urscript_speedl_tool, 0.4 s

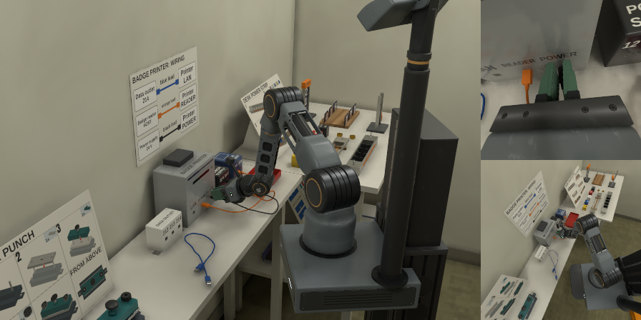R -83 921 1748, -83 42 36, 40 1 91, 11. Base. Camera 978, 0 41 91, 100 0 0

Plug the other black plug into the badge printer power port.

speedl(in_tool([0.006, 0.000, 0.012, 0.00, 0.00, 0.00]), a=5)
rq_move(254)
set_base([0.000, 0.000, 0.000])
